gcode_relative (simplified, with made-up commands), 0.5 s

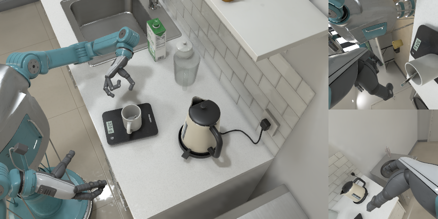R 516 -99 1359, 23 83 -50, 91 -37 -20, 96, tips 15 -12 123, 21 106 124, 4 106 125. L 411 319 1108, 62 -62 -48, 71 71 0, 39, tips 14 -10 116, 15 -85 117, 6 -43 74. Camera 825 -370 2197, -18 52 -84, 94 33 0

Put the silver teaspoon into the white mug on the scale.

T1 G91 G1 X0.0 Y0.1 Z0.0
T2 G91 G1 X-6.3 Y6.5 Z10.2 A0.3 B0.1 C0.0 S39.2
